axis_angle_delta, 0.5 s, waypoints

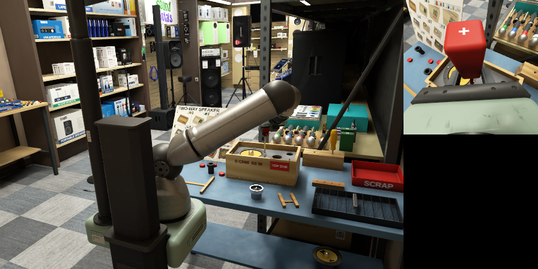R 669 -166 234, 66 47 -59, 58 -81 0, 42. Base. Camera -688 -463 655, 86 40 -31, 40 -91 -4

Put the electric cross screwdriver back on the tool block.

position: 0.6 -0.7 1.8; rotation: -0.06 0.20 -0.98 1.6; gripper: 3.2
base: 0.0 0.0 0.0
